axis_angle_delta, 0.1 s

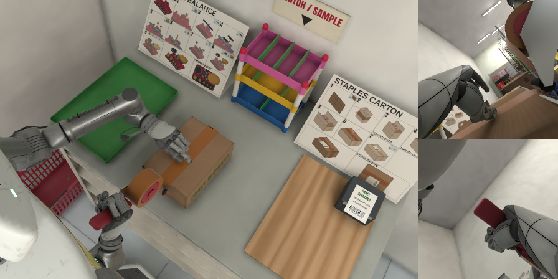R 264 128 1112, 34 79 52, 45 -62 64, 0, tips 23 65 114, 22 41 77, 6 37 75, -10 33 72. L 531 82 957, 3 -79 -62, -3 62 -79, 25, tips 14 -25 133, 16 -84 136, 7 -47 80, -11 -44 71. Base. Camera 123 -284 2024, 42 28 -86, 64 -76 6

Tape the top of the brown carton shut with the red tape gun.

right position: 0.0 0.0 0.0; rotation: -0.53 -0.85 0.01 0.7; thumb: 0.3 1.3 -1.0; index: 0.3 1.2 -2.0; middle: 0.2 1.1 -0.9; ring: 0.1 1.3 -1.8
left position: -0.1 -0.1 -0.3; rotation: -0.74 0.66 0.12 0.2; gripper: 3.8; thumb: -0.2 1.3 0.1; index: 0.0 0.0 0.0; middle: 0.0 0.0 0.0; ring: 0.0 0.0 0.0
base: 0.0 0.0 0.0
